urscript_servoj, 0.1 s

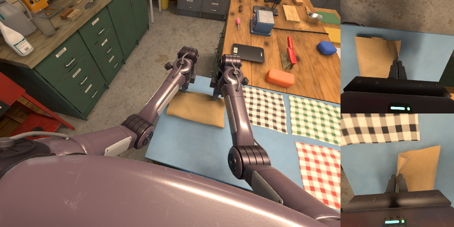R joints 37 -8 -14 65 7 -103 -80, 611 -86 946, 0 -1 -100, -100 1 0, 8. L joints 37 -9 -15 64 11 -102 -84, 613 78 947, 0 0 -100, 100 -1 0, 2. Torso joints 822. Base. Camera 123 18 1518, 50 14 -86, 27 -96 0
servoj([0.6421, -0.1457, -0.2447, 1.1391, 0.1216, -1.7965, -1.4015]) # right
rq_move(235) # right
servoj([0.6537, -0.1552, -0.2667, 1.1201, 0.1908, -1.7833, -1.4655]) # left
rq_move(250) # left
set_torso([0.822])
set_base([0.000, 0.000, 0.0000])

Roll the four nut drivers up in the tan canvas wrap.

servoj([0.6508, -0.1493, -0.2378, 1.0969, 0.1178, -1.7609, -1.4018]) # right
rq_move(246) # right
servoj([0.6635, -0.1612, -0.2573, 1.0753, 0.1859, -1.7474, -1.4656]) # left
rq_move(255) # left
